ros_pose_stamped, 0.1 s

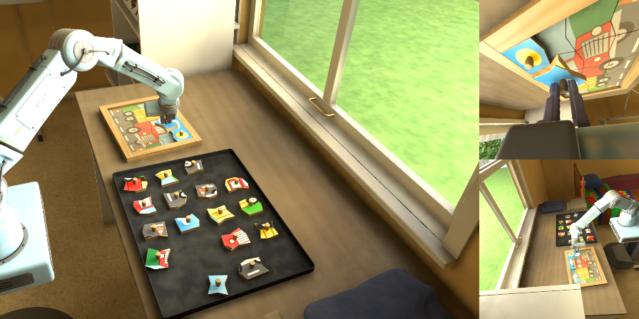R 620 347 848, 7 39 -92, -99 14 -1, 13. Base. Camera 254 -912 1689, 37 70 -61, 91 -41 7
pose: {position: {x: 0.6198, y: 0.3469, z: 0.8480}, orientation: {x: -0.643, y: 0.739, z: 0.128, w: 0.156}}
gripper: {position: 0.0129}
base: {forward: 0.0000, left: 0.0000, turn_left: 0.000}

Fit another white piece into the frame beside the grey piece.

pose: {position: {x: 0.6329, y: 0.3974, z: 0.8482}, orientation: {x: -0.605, y: 0.770, z: 0.117, w: 0.165}}
gripper: {position: 0.0091}
base: {forward: -0.0001, left: 0.0000, turn_left: 0.000}
